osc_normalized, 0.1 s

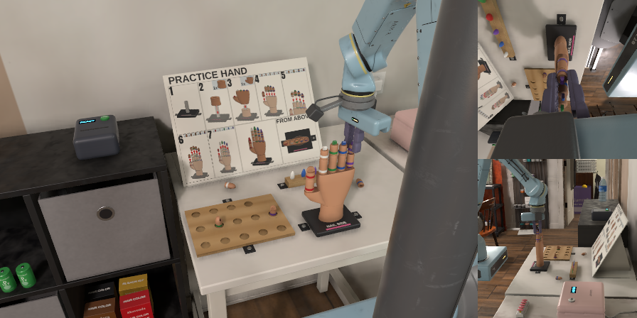R 428 -65 200, 1 1 -100, -97 -23 -1, 13. Base. Camera -216 359 608, 83 -23 -51, -28 -96 -3

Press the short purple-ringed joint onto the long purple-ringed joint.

[0.000, 0.000, -0.013, 0.000, 0.000, 0.000, 0.77, 0.000, 0.000, 0.000]
